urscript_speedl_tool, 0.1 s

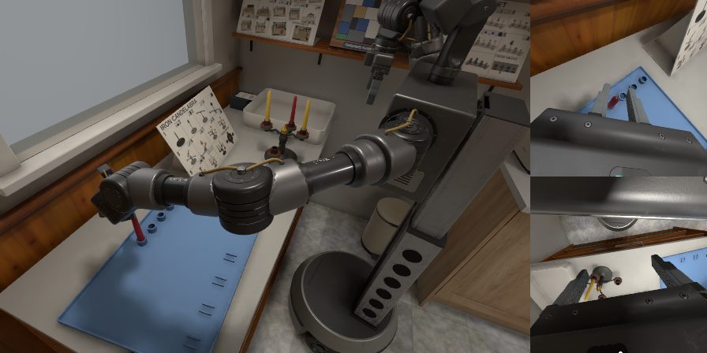R 344 304 788, 0 100 0, -30 0 -95, 110. L -344 578 535, -30 71 64, 91 0 42, 29. Base. Camera 766, 5 64 77, 100 -8 0

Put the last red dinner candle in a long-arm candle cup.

speedl(in_tool([0.000, 0.000, 0.000, 0.00, 0.00, 0.00]), a=5) # right
rq_move(0) # right
speedl(in_tool([-0.055, -0.005, 0.063, 0.00, 0.00, 0.00]), a=5) # left
rq_move(188) # left
set_base([0.000, 0.000, 0.00])
